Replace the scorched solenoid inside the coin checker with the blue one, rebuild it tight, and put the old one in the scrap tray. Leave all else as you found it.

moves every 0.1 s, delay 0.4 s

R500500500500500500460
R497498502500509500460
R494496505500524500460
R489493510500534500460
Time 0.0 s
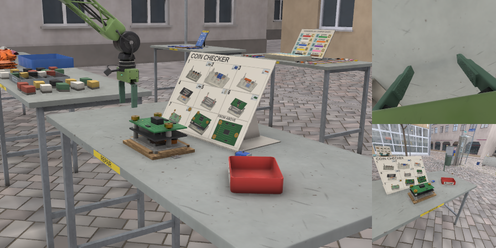C513 R443585690500600500448500585104e357457647

R484491514500537500460
R479487517500537500469
R477484519500537500500
R476483521500536500500
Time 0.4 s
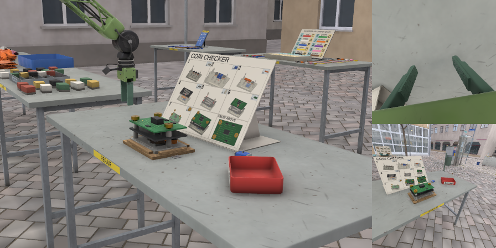C513 R440583693500600500475500597068e356455648

R475483521500536500500
R475483521500537500500
R475482521500537500500
R476483521500537501500
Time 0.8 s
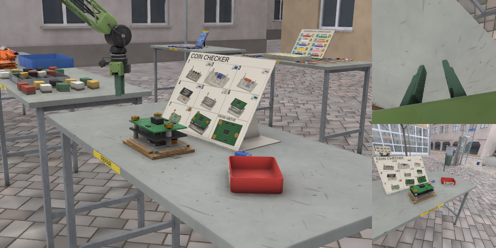C513 R431577701500600500529500596037e348450652

R476483521500537501500
R476482521500537500500
R474483521500537500500
R475485521500537500500
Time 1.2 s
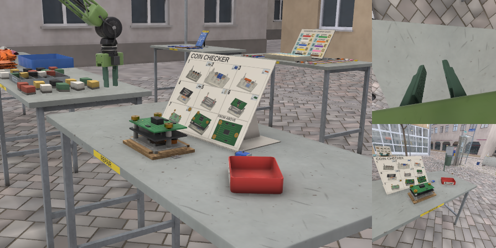C513 R420570710500600500574500567037e340444655

R476487521500537500500
R479491518500536500500
R482497515500536500500
R487502511500537500500
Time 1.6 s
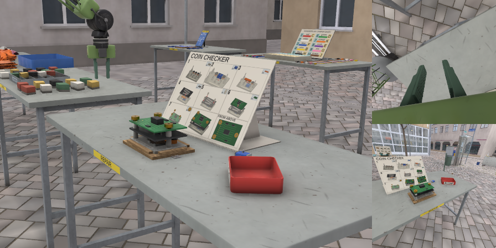C513 R410563719500600500598500519037e332439659

R492505507500537500500
R497505503500527500500
R500503500501513500500
hold
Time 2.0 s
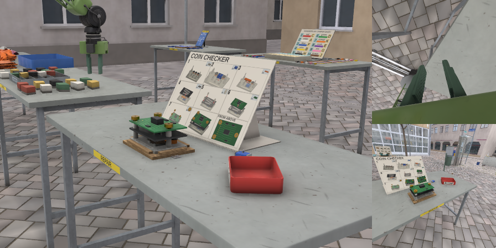C513 R402561726500600500594500466037e327438662

R500500500500500500500
hold
B500498500
B500494500
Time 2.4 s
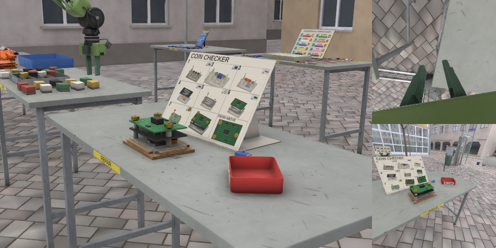C513 R402562726500600500582500443037e327438662

B500487500
B500479500
B500472500
B500467500
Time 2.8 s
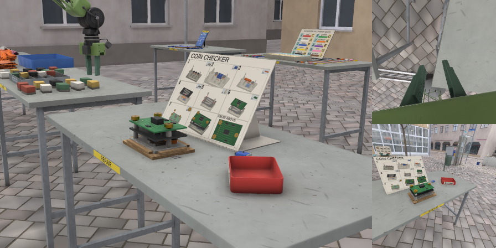C513 R402562726500600500583500443037e327438662

B500461500
B500455499
B500450499
B500446500
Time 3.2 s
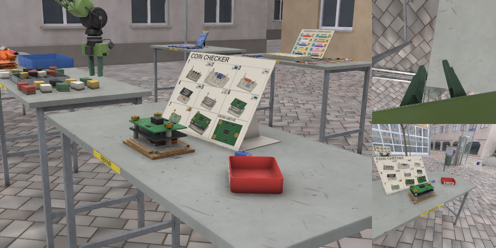C513 R408562716500600500583500444037e333438652

B500442500
B500438500
B501435499
B501433499
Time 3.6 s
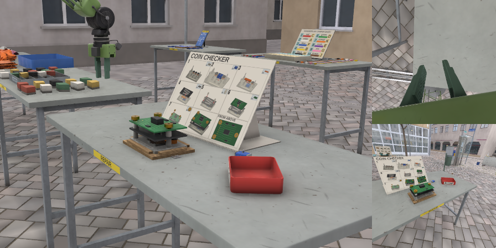C513 R419562698500600500582500443037e344438635

B500431500
B500430500
B500430500
B500430499
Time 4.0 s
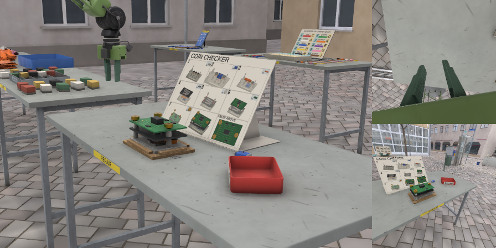C513 R433562675500600500582500443037e358438611

B501431499
B501433499
B500436500
B500439500
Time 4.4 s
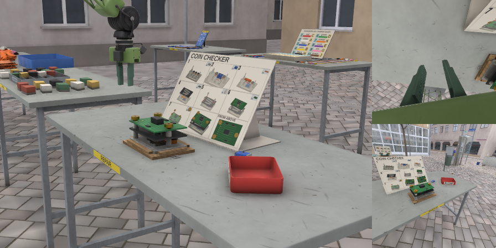C513 R449562649500600500582500443037e374438585

B500442500
B500446500
B501450500
B501456499
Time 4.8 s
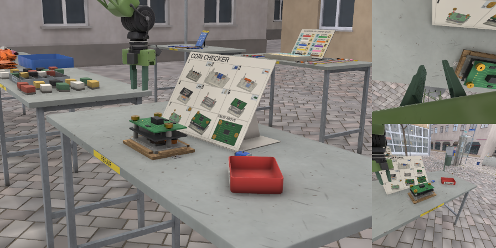C513 R463562625500600500582500443037e388438562

B500461499
B500467500
B500474500
B500480500
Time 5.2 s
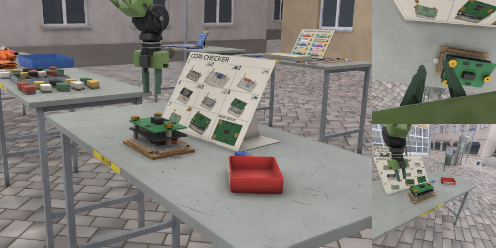C513 R475562607500600500582500443037e400438543

B500487500
B500494500
hold
hold
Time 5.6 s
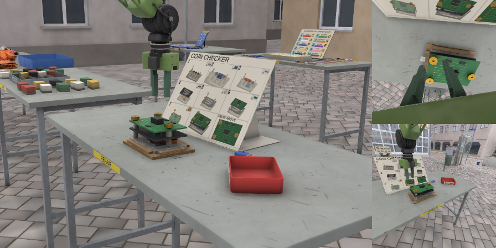C513 R481562596500600500582500443037e406438533

hold
hold
R495509501500501500500
R491518502500502500500
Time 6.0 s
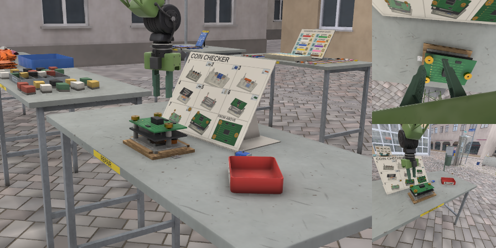C513 R482562595500600500582500443037e407438532

R490527503500503500500
R492530502500504500500
R495526501500504500500
R498519500500503500500
R499511500
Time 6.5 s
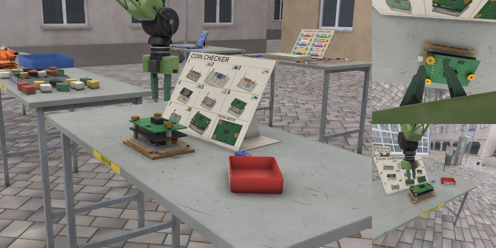C513 R479567596500600500581500441037e407440534

R500508501
hold
R500501500
hold
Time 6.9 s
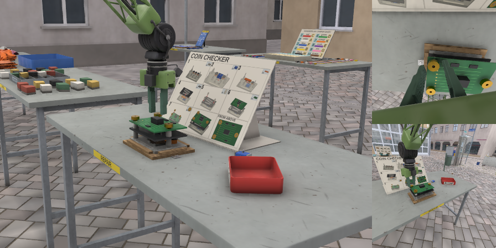C513 R478577596500600500578500437037e409443536

hold
R500500500500500500476
hold
hold
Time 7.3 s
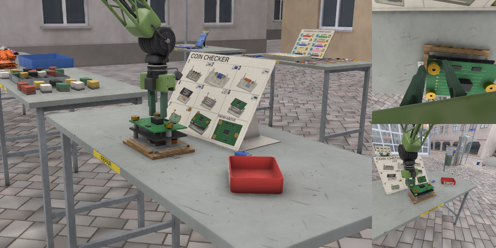C513 R477579596500600500578500437037e409443537

hold
hold
hold
R500500500500498500500
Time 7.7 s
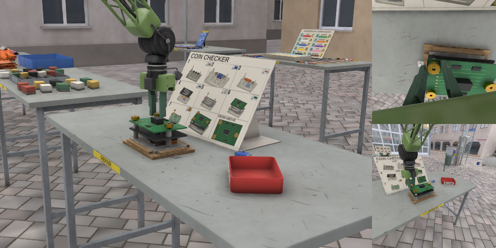C513 R477578596500600500578500437024e409443537

R500500500500484500500
R500500500500468500500
R500500500500459500500
R500500500500458500500
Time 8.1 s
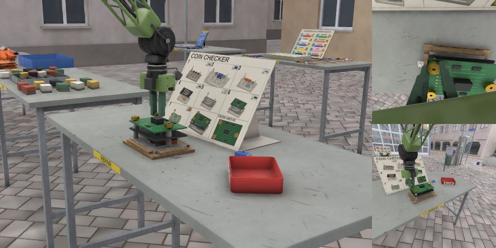C513 R477579596500600500578500438023e409443537

R500500500500459500500
R500500500500459500500
R500500500500459500500
R500500500500459500500
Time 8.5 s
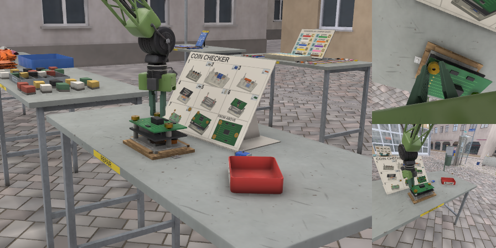C513 R478578596500600500598500479023e409443537

R500500500500458500500
R499500500500458500500
R499500500500459500500
R500500500500459500500
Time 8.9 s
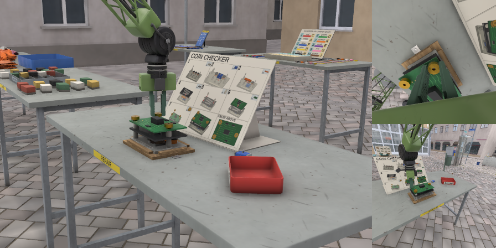C513 R478578596500600500592500538023e409443537

R500500500500459500500
R500500500500459500500
R500500500500459500500
R500500500500458500500
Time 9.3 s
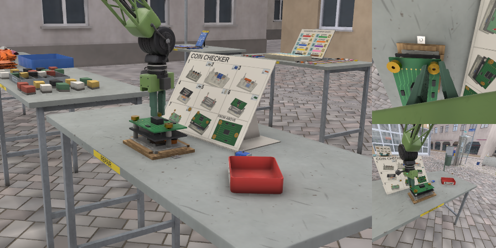C513 R477578596500600500554500584023e409443537

R500500500500458500500
R500500500500459500500
R500500499500459500500
R500500499500459500500
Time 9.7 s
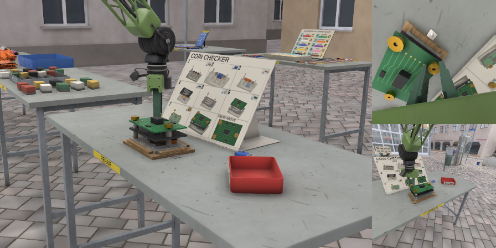C513 R478578596500600500496500600023e409443537

R500500499500459500500
R500500500500459500500
R500500500500459500500
R500500499500458500500
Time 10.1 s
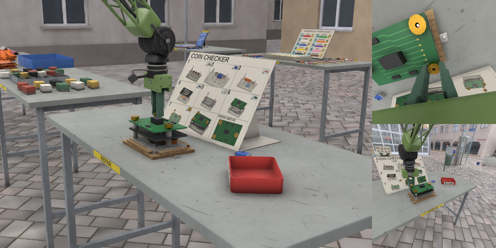C513 R478578596500600500439500580023e409443537

R500500499500458500500
R500500499500459500500
R500500500500459500500
R500500500500459500500
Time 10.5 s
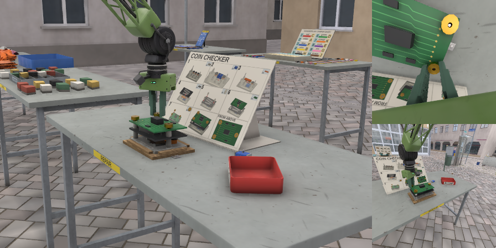C513 R477578596500600500405500531023e409443537

R500500500500459500500
R500500500500459500500
R500500500500458500500
R500500500500458500500
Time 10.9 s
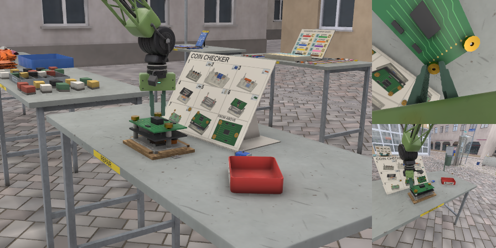C513 R477578596500600500404500471023e409443537

R500500500500459500500
R501500500500459500500
R501500500500459500500
R500500500500459500500
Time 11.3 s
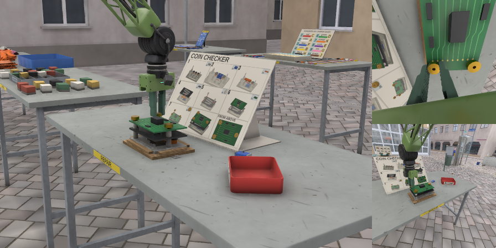C513 R477578596500600500439500421023e409443537

R500500500500459500500
R500500500500459500500
R500500500500461500500
R500500500500475500500
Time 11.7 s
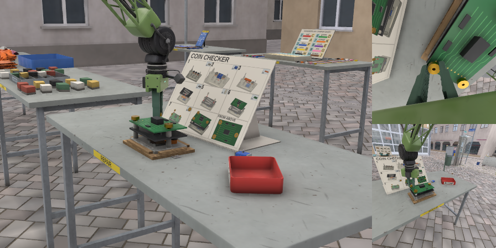C513 R477578596500600500494500400023e409443537

hold
hold
hold
hold
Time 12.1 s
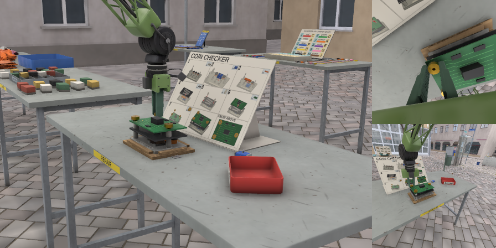C513 R477578596500600500549500413023e409443537

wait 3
R500500501500517500510
R500500501500534500509
R500500500500541500500
R500500500499541500500
R500500500499541500500
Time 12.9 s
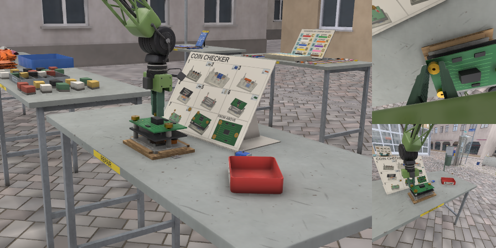C513 R477578596500600500549500413023e409443537

R499501500500541500500
R499500500500541500500
R500499500500541500500
R501500500500541500500
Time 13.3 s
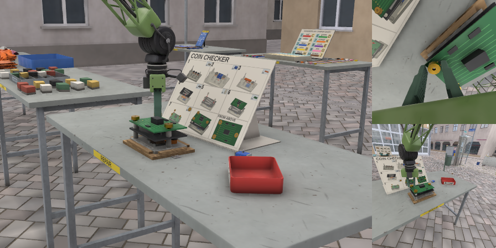C513 R477578596500600500492500400032e409443537

R500500500500541500500
R500500500500541500500
R500500500500541500500
R500500500500541500500
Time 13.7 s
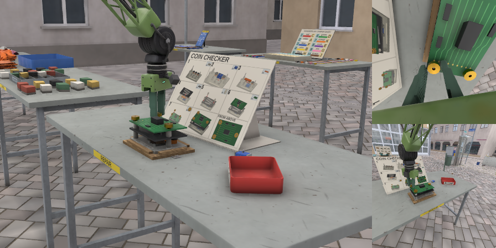C513 R477578596500600500437500423032e409443537

R500500500500542500500
R500500500500542500500
R500500500500541500500
R500501500500541500500
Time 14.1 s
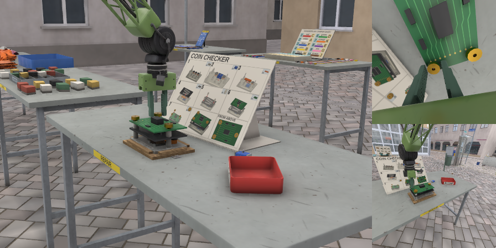C513 R477578596500600500404500472032e409443537

R500500500500541500500
R500499500500541500500
R500500500500541500500
R500501500500541500500
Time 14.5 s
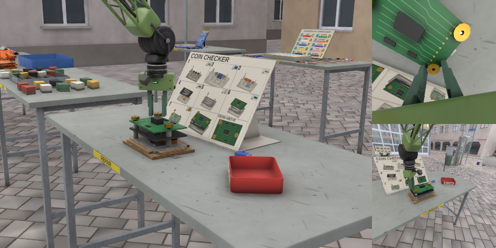C513 R477578596500600500405500533032e409443537

R500500500500541500500
R500500500500541500500
R500500500500541500500
R500500500500541500500
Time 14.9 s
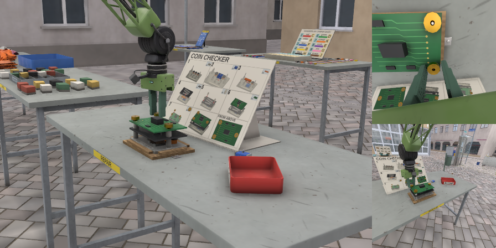C513 R477578596500600500441500581032e409443537

R500500500500541500500
R500500500500542500500
R500500500500542500500
R500500500500541500500
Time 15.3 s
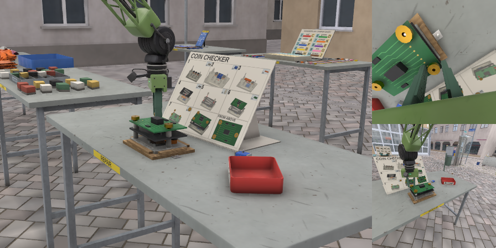C513 R477578596500600500498500600032e409443537

R500500500500541500500
R500500500500541500500
R500500500500541500500
R500500500500541500500
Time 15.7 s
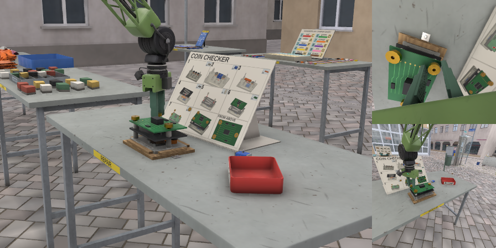C513 R477578596500600500556500583032e409443537

R500500500500541500500
R500500500500541500500
R500500500500541500500
R500500500500541500500
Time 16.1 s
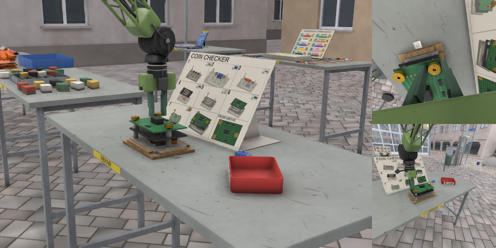C513 R477578596500600500593500537032e409443537

R500500500500541500500
R500500500500539500500
R500500500500525500500
hold
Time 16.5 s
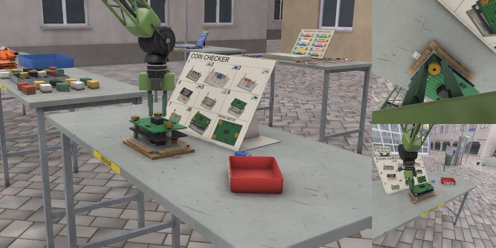C513 R477578596500600500597500477032e409443537

hold
hold
R500500500500483500481
R500500500500466500500
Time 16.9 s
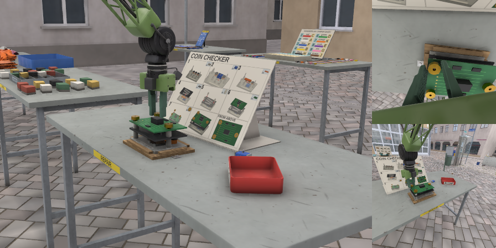C513 R477578596500600500578500437032e409443537

R500500500500459500500
R500500500500459500500
R500500500500459500500
R500500500500459500500
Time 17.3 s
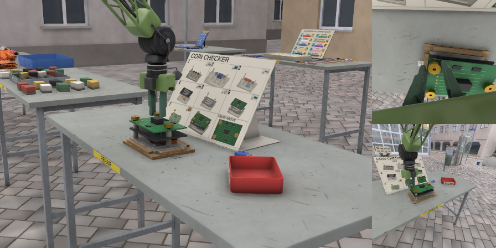C513 R477578596500600500587500451026e409443537

R500500500500459500500
R500500500500459500500
R500500500500458500500
R500500500500458500500
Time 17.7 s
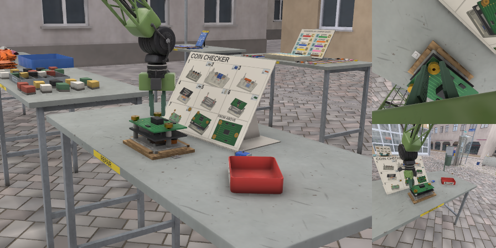C513 R477578596500600500600500509024e409443537

R500500500500459500500
R499500500500459500500
R499500500500459500500
R500500500500459500500
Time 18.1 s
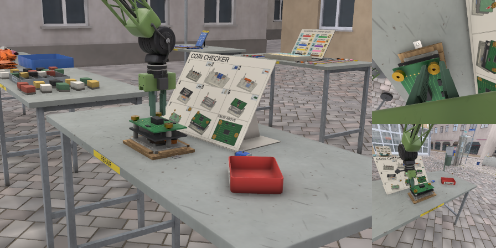C513 R477578596500600500576500565024e409443537

R500500500500459500500
R500500500500458500500
R500500500500458500500
R500500500500459500500
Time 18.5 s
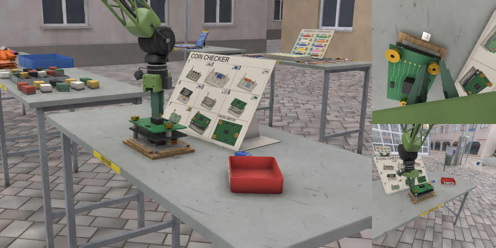C513 R477578596500600500526500597024e409443537

R500500500500459500500
R500500500500459500500
R500500500500459500500
R500500500500459500500
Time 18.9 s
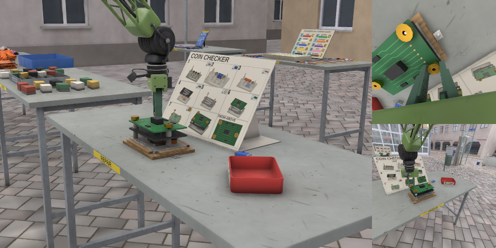C513 R477578596500600500466500594024e409443537

R500500500500459500500
R500500500500459500500
R500500500500458500500
R500500500500458500500
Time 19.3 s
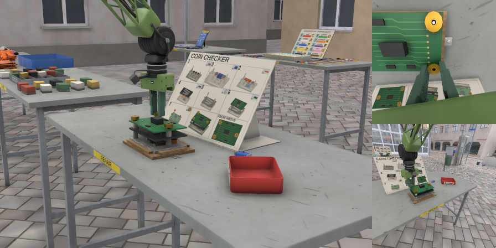C513 R477578596500600500418500558024e409443537

R500500500500459500500
R500500500500459500500
R500500500500459500500
R500500500500459500500
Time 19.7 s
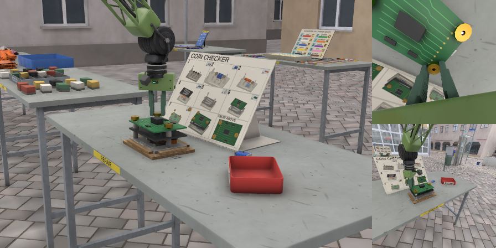C513 R477578596500600500400500500024e409443537

R500500500500459500500
R500500500500458500500
R500500500500458500500
R500500500500459500500
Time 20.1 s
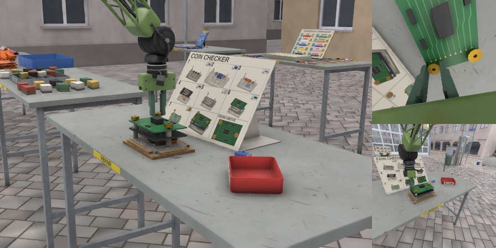C513 R477578596500600500417500444024e409443537

R500500500500459500500
R500500500500459500500
R500500500500459500500
R500500500500459500500
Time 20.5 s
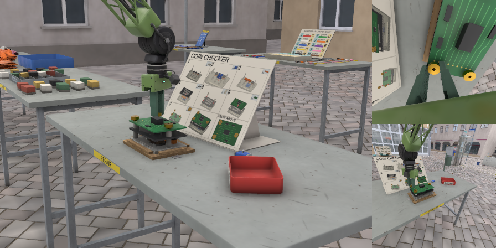C513 R477578596500600500465500406024e409443537

R500500500500461500500
R500500500500475500500
hold
hold
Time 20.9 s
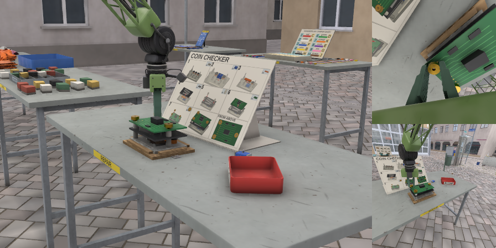C513 R477578596500600500524500403024e409443537

hold
R500500500500517500510
R500500500500534500507
R500500500500541500500
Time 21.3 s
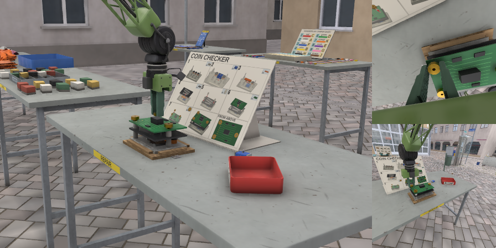C513 R477578596500600500552500414024e409443537

R500500500500541500500
R500500500500541500500
R500500500500541500500
R500500500500541500500
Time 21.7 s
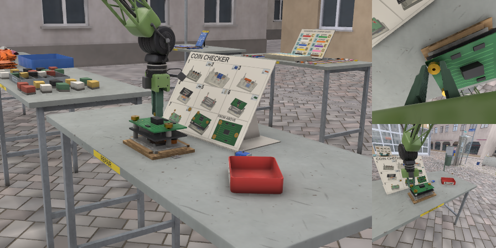C513 R477578596500600500522500403032e409443537

R500500500499541500500
R500500500499541500500
R500500500500542500500
R500500500500542500500
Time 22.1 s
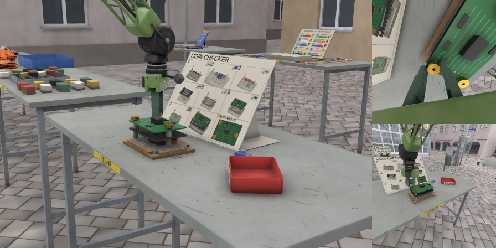C513 R477578596500600500463500407032e409443537

R500500500500541500500
R500500501500541500500
R500499500500541500500
R500500500500541500500
